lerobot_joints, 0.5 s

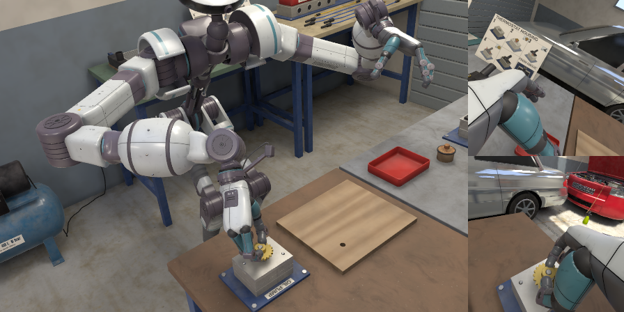R joints 123 58 -88 106 -133 78 -72, 856 -320 85, 28 22 -93, 66 -75 2, 8, tips 25 39 133, 27 79 136, 9 56 79. L joints 68 59 -1 132 57 -86 101, 686 308 272, 46 -65 -61, -76 -64 12, 119, tips 21 13 152, 30 -130 154, 6 -130 154. Torso joints 287. Camera 1494 -694 810, -75 39 -53, 52 85 -11
{"right_j1.pos": 122.9, "right_j2.pos": 58.2, "right_j3.pos": -87.6, "right_j4.pos": 106.0, "right_j5.pos": -132.6, "right_j6.pos": 78.0, "right_j7.pos": -72.4, "right_grip.pos": 7, "right_thumb_x.pos": 25.0, "right_thumb_y.pos": 38.7, "right_thumb_z.pos": 132.7, "right_index_x.pos": 27.3, "right_index_y.pos": 78.5, "right_index_z.pos": 135.8, "right_middle_x.pos": 8.5, "right_middle_y.pos": 56.1, "right_middle_z.pos": 78.9, "left_j1.pos": 68.4, "left_j2.pos": 58.9, "left_j3.pos": -1.4, "left_j4.pos": 132.1, "left_j5.pos": 56.9, "left_j6.pos": -86.2, "left_j7.pos": 101.2, "left_grip.pos": 100, "left_thumb_x.pos": 21.3, "left_thumb_y.pos": 13.5, "left_thumb_z.pos": 151.9, "left_index_x.pos": 29.9, "left_index_y.pos": -129.6, "left_index_z.pos": 153.6, "left_middle_x.pos": 5.8, "left_middle_y.pos": -130.1, "left_middle_z.pos": 154.5, "t1.pos": 287.2}

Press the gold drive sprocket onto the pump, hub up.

{"right_j1.pos": 123.3, "right_j2.pos": 58.4, "right_j3.pos": -87.2, "right_j4.pos": 106.3, "right_j5.pos": -132.1, "right_j6.pos": 78.4, "right_j7.pos": -72.7, "right_grip.pos": 9, "right_thumb_x.pos": 25.0, "right_thumb_y.pos": 37.7, "right_thumb_z.pos": 132.7, "right_index_x.pos": 26.8, "right_index_y.pos": 79.7, "right_index_z.pos": 135.9, "right_middle_x.pos": 8.5, "right_middle_y.pos": 55.6, "right_middle_z.pos": 78.8, "left_j1.pos": 68.3, "left_j2.pos": 58.9, "left_j3.pos": -1.3, "left_j4.pos": 132.1, "left_j5.pos": 56.9, "left_j6.pos": -86.2, "left_j7.pos": 101.2, "left_grip.pos": 100, "left_thumb_x.pos": 21.3, "left_thumb_y.pos": 13.5, "left_thumb_z.pos": 151.9, "left_index_x.pos": 29.9, "left_index_y.pos": -129.5, "left_index_z.pos": 153.6, "left_middle_x.pos": 5.8, "left_middle_y.pos": -130.0, "left_middle_z.pos": 154.5, "t1.pos": 287.3}
